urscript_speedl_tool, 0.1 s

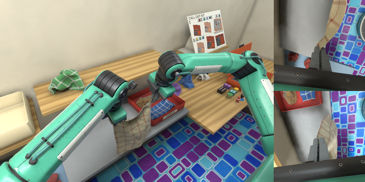R 74 438 510, -18 95 27, 56 32 -76, 2. L -96 437 387, -12 95 28, 57 30 -77, 2. Base. Camera 1605, 0 61 79, 100 1 0

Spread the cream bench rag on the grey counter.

speedl(in_tool([0.000, 0.000, 0.000, 0.00, 0.00, 0.00]), a=5) # right
rq_move(255) # right
speedl(in_tool([0.000, 0.000, 0.000, 0.00, 0.00, 0.00]), a=5) # left
rq_move(247) # left
set_base([0.000, 0.000, 0.00])
